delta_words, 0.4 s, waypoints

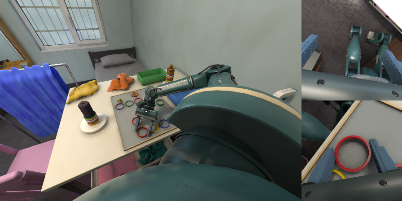R -44 465 295, -24 71 -66, -94 0 35, 59. L -391 147 -48, 0 100 0, 65 0 76, 110. Base. Head -50 41. Camera 490, 0 65 76, 100 0 0

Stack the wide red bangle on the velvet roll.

R left 97 up 99 away 21 cw 24 tipleft 1 close 9 L right 0 B500500500 E500500
